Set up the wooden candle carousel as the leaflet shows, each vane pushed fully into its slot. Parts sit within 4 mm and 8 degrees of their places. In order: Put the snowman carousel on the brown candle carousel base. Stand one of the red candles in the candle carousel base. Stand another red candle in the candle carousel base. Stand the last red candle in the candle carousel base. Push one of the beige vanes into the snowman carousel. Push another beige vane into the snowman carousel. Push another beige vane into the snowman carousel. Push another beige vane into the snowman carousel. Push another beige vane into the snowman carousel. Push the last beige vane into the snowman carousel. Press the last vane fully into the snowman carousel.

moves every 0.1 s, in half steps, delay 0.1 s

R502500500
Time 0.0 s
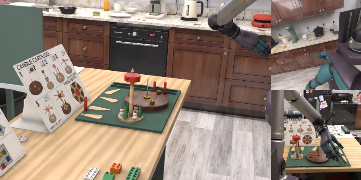C519 R640590671549566557579495439096t515488623i521606624m504606625r487607622l472604602e626505598

B504500500
B515501500
B530503500
B543505499
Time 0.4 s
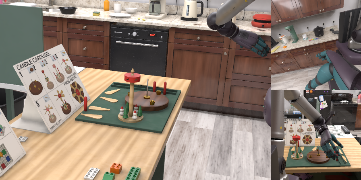C519 R637590672549566558579495439096t515488623i521606624m504606625r487607622l472604602e624505599

B553505499
B558506499
B558506500
B554505500
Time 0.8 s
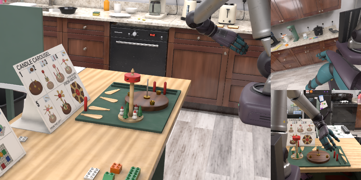C519 R614591678549566557579495438096t515488623i521606624m504606625r487607622l472604602e603505604

B547504500
B536503499
B522502499
hold
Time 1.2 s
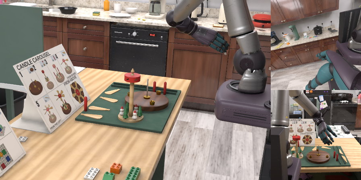C519 R596591683549565557578495438096t515488623i521606624m504606625r487607622l472604602e584505610

hold
hold
hold
hold
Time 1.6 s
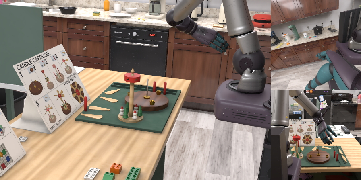C519 R597590683549566557578495438096t515488623i521606624m504606625r487607622l472604602e582505610

hold
hold
hold
hold
Ri499500500m500490500r500497501
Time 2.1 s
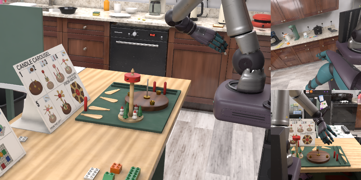C519 R596591683549566557578495438096t515488623i521606624m504606625r487607622l472604602e581505610

Ri497500500m500466493r500476499l501488505
Ri495500500m501445471r501442481l504457504
Ri495500500m502450457r502440455l507437481
Rm502472461r503461449l506449456
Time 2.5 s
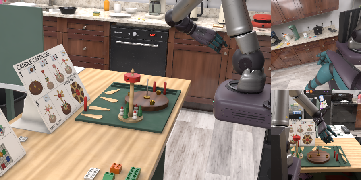C519 R596591683549566557578495438079t515488623i517605624m505560609r487563614l474576609e581505610

Rm501492479r502489464l503477458
Rm501497492l500498475
Rm500500495r500500495l500501494
Rm500500496l501500498
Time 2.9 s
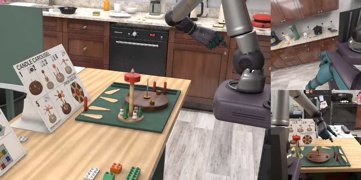C519 R596591683549566557578495438072t515488623i515605624m506543578r490540568l478539563e581505610

Rl501500498
R496500498498498500500t500505502i500491502l500501497
R483502493492494501500
R465504487482486501500t500504501
R444506480472478504500t500503501
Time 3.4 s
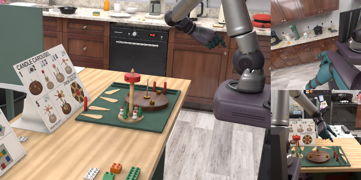C519 R595591683549566557579494439065t515491624i515598625m506544575r490540567l478539560e581505610

R426508474466470505500t500509502i500492501m500500498r500501498l501500499
R409510469460462505500t500505500i500499500m500500499r500500499l501500500
R401510465458456507500t500508501i500493501m500500499r500500499l500500499
R397508466461452509500t500516501i501484500m500500497r500500497l500500498
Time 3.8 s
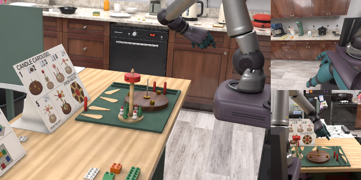C519 R582593678538578550588486455054t515499626i515592626m506544573r490540565l479539559e581505609

R397506464463450511500t500499500i500499500m500500501r500500501l500500501
R395504462465448511500t500494499i500509499
R395502460469446510500r500500502l500500501
R392500458473446512500
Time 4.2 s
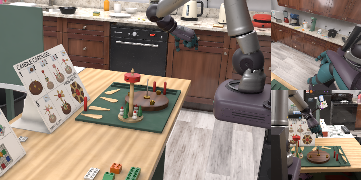C519 R563594672520590539598484487049t515502626i515590627m506543573r490540566l479539559e582505607

R392500456477444514500t500498499
R394500454479444514500
R394500450485442513500
R396504446489442513500
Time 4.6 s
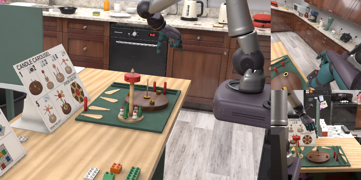C519 R542595664502596528597492522058t515497625i515596626m506544574r490540566l478539559e583504605

R397510442493442513500
R401516439497442512500
R405524437501442510500
R413534434505444510500
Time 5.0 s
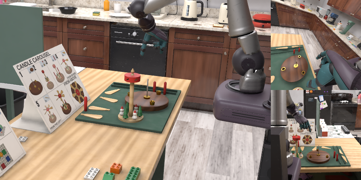C519 R523597653486597521583500555058t515497624i515596626m506544574r490540566l478539559e582504603

R425540442507446508500
R444542452507452508500
R467540468506462506500
R485538483504474504500
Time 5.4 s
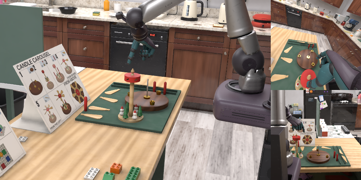C519 R508603643476595518561501579058t515497624i515596626m506544574r490540566l478539559e579505601

R498534494502486502500
R502530500
R502520502500498502500
R504512502
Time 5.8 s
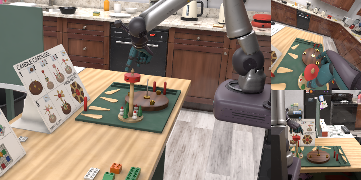C519 R506610641472595516551500586058t515497624i515596626m506544574r490540566l478539559e576506601

R504504502
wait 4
R504498502
R506496502
hold
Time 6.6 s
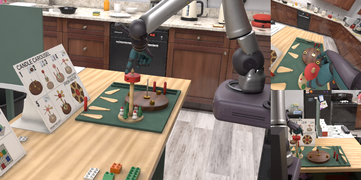C519 R506611641472594516551500586058t515497624i515596626m506544574r490540566l478539559e576507601

R504498502
hold
hold
R500510500t500505500i500496500
R500522500e479508494
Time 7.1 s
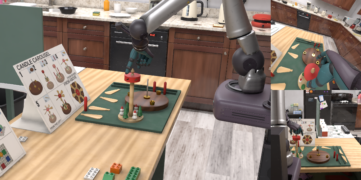C519 R506611641472595516551500586058t515497624i515596626m506544574r490540566l478539559e576506601

R498532500502500500500t500505500
R500536500t500505500i500497500
R502530500t500505500i500497500
R504522500t500505500i500497500
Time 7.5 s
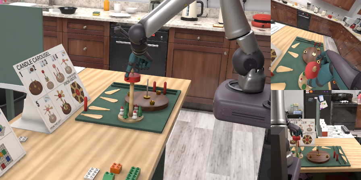C519 R505616641472594517551500586050t515503624i515592626m506544574r490540566l478539559e572508600

R504512500t500499500i500497500
Ri500497500
Ri499497500
Ri499497500
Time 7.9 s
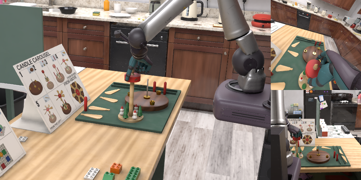C519 R505619640472594517551500586047t516504624i516588626m506544574r490540566l478539559e570509600

Ri500497500
Ri500497500
R502498502i500497500
Rt499501500i500501500
Rt500509500i501494499m500500499r500500499
Rt500517500i501486499m500500497r500500497l501500497
Rt501522499i502480498
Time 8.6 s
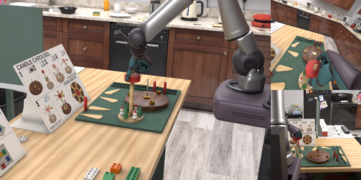C519 R505619641472594517551499586044t515505624i515584625m506544574r490540566l478539559e570509600

Rt501520499m500500497r500500497
Rt502521498i502479497m500500497r500500497l501500498
Rm500500497l501500498
Rm500500497r500500497l500500498
Rm500500497r500500497l500500498
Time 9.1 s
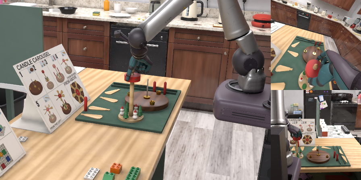C519 R506619641472594518551499586041t515507624i515583625m506544569r490540561l479539555e570509600

R504496502
R504490502m500500497r500501498l500501498
R504480502
R504470504500504500500
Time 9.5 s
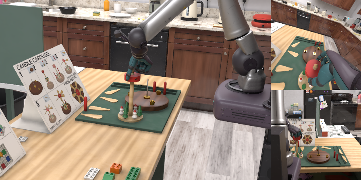C519 R506618641472594517551499586041t515507624i515583625m506544565r490540558l479540553e570509600

R505460508500506500500m500501498r499501499l500501499
R507452515498510500500
R512444523498514498500
R517436535498520498500r500501499l500501499
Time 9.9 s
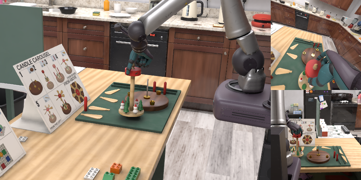C519 R506611642473595518554500584042t515507624i515583625m506545563r490541557l478541552e574507601

R519432545498524498500
R524430554498528498500
R529430562500532498500r500502499
R531432570500534500500
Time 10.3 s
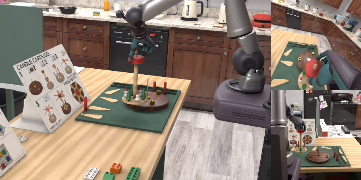C519 R510600650477595521566500575042t515507624i515583625m506545563r490542556l478542551e578505602

R532434574500534500500
R534436578500534500500
R534442580500534500500
R536450579502536500500
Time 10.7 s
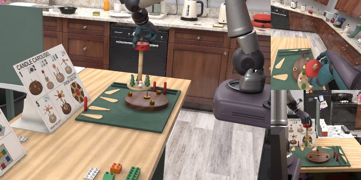C519 R515588663482595525580500559042t515507624i515583625m506545563r490543556l478542551e580505604

R534462580502536500500
R532474572502534500500
R529486564502532500500
R524496552502528502500
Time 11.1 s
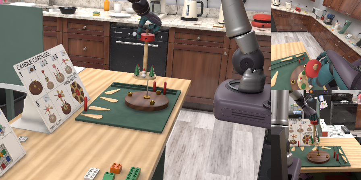C519 R521582677488595529591499541042t515507624i515583625m506545563r490543556l478542551e577506608

R519506541504522502500
R514510529502516502500
R509512517502510500500
R507510510502506500500
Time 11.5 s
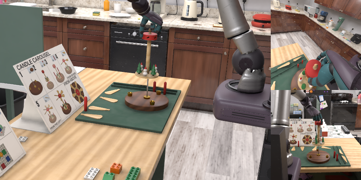C519 R524583684491595531596499529042t515507624i515583625m506545563r490543556l478542551e574509612

R504508504
R504504500500502500500
hold
R502500500
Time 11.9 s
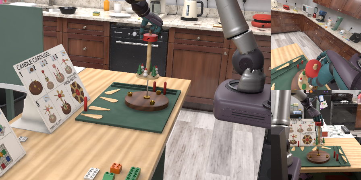C519 R524585685492594532596499526042t515507624i515583625m506545563r490543556l478542551e573509613

hold
hold
hold
hold
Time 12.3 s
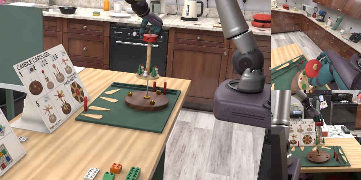C519 R524585685492594532596499526042t515507624i515583625m506545563r490543556l478542551e572510613

hold
R502498498
hold
hold
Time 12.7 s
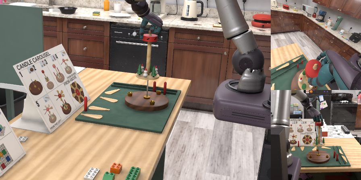C519 R524585685492594532596499526042t515507624i515583625m506545563r490543556l478542551e572510613

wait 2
R504500498500504500500
R504502498500512498500e482510497
R502506498500514498500
R500510498
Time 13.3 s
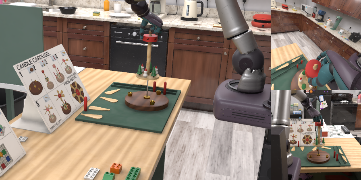C519 R524585684493594532597499524042t515507624i515583625m506545563r490543556l478542551e572510613

R502512498
R504512498500502500500
R504512500
R502512500
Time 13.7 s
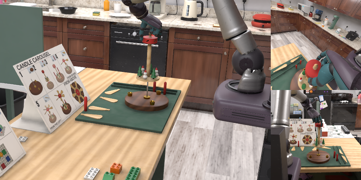C519 R524587684495594532598498520042t515507624i515583625m506545563r490543556l478542551e569511613

R502510500
hold
hold
hold
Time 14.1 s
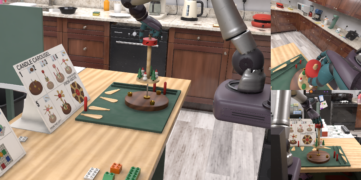C519 R524589684496594532598498519042t515507624i515583625m506545563r490543556l478542551e569512613

R502514500
R504530500
R504544500
R502548500
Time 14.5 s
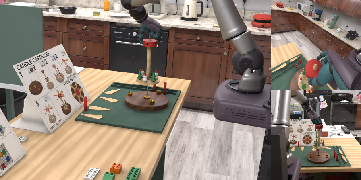C519 R524592684496595532598498519042t515507624i515583625m506545563r490543556l478542551e568512614

R502550500
R502552500
R504552500
R504548500
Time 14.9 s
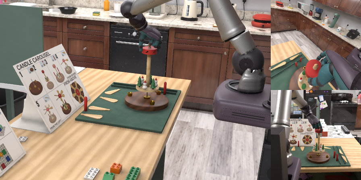C519 R524601684496595532598498519042t515507624i515583625m506545563r490543556l478542551e565514615

R504540500
R502528500
R502514500
hold
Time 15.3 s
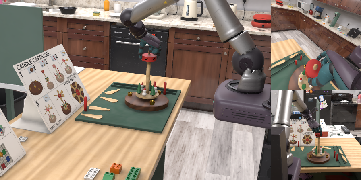C519 R524609684496594532598498519042t515507624i515583625m506545563r490543556l478542551e562517616

R504500500
hold
hold
Rt502516499i501485499
Rt500505500i500495500
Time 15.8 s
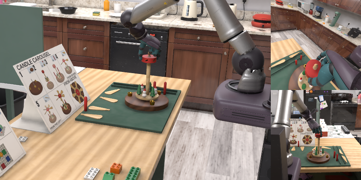C519 R524610684496595532598498519042t515507624i515583625m506545563r490543556l478542551e562517617

R502490500t500499500i500501500
R502480500t499497500i500503500
R502472500t500495500i500505500
R504472500t500491500i500511500m500499505r500498504l500498503
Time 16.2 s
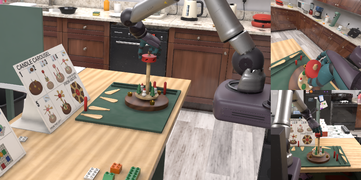C519 R524608684496595532598498519046t515504624i515586625m506545563r490543556l478542551e563516617

R502476500t500493500i500509500m500498507r500499503l500499503
R502480500t500498500i500505500m500498508r500498507l500499504
Rm500500506r500499504
R502494500m500501504l501498504
